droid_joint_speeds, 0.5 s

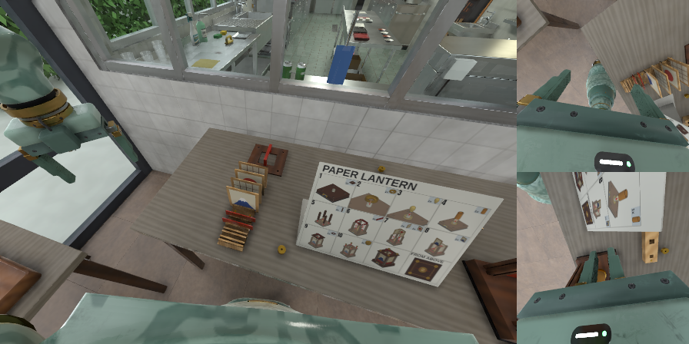R joints 77 105 -76 103 -110 100 -112, 297 -556 1053, 3 14 -99, 98 -18 0, 19. L joints 124 80 -105 124 -120 122 -143, 349 364 1136, 0 0 -100, 57 -82 0, 110. Torso joints 381. Base. Camera 128 6 1414, 64 5 -77, 8 -100 0

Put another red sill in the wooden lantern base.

[-0.05, -0.21, 0.04, 0.67, -0.10, -0.17, 0.97, 0.83, 0.00, 0.00, 0.00, 0.00, 0.00, 0.00, 0.00, 0.00, 0.000, 0.000, 0.000, 0.000]
